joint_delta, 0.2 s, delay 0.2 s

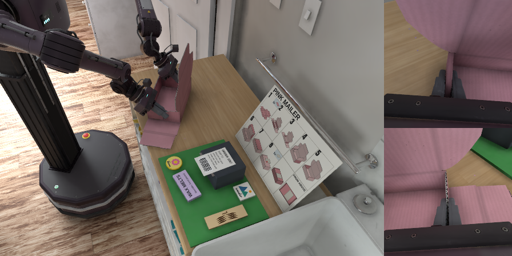R joints 92 18 -135 102 -32 -55 -18, 542 -83 39, 76 1 -65, 1 -100 0, 2. L joints 76 38 -109 99 -36 -47 -45, 565 127 36, 64 0 -76, 2 -100 1, 10. Torso joints 750. Base. Camera 810 -889 885, -13 66 -74, 98 20 0

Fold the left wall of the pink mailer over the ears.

R501497491500511501495498 L488487463482570481470498 T498 B500500500
